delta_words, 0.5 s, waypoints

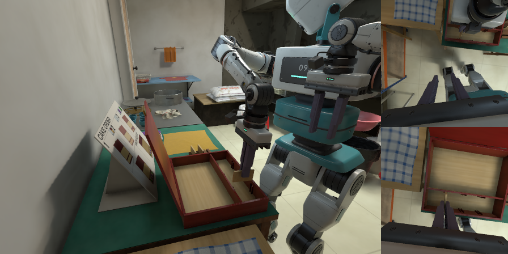R 168 380 526, -9 100 -1, -22 -1 98, 5. L 377 231 510, 0 100 0, -48 0 88, 40. Base. Camera 1260, -1 38 93, 100 2 0

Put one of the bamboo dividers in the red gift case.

R down 12 away 1 ccw 1 close 5 L right 0
